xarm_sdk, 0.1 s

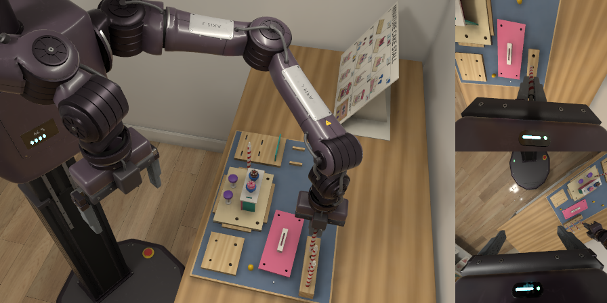R 376 -15 520, 0 0 -100, 0 100 0, 110. L 538 350 166, 0 0 -100, 86 50 0, 9. Base. Camera 783 -181 1114, -46 45 -76, 72 70 -2
right.set_servo_cartesian([376.1, -15.1, 519.6, -179.9, -0.1, -180.0])
right.set_gripper_position(850)
left.set_servo_cartesian([538.0, 350.3, 166.1, 179.9, 0.1, 120.3])
left.set_gripper_position(69)
base.move(0.0, 0.0, 0.0)

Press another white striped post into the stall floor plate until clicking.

right.set_servo_cartesian([376.3, -15.0, 519.6, -179.9, -0.1, -180.0])
left.set_servo_cartesian([506.9, 365.9, 169.1, 180.0, 0.1, 120.3])
left.set_gripper_position(0)
base.move(0.2, 0.0, 0.0)
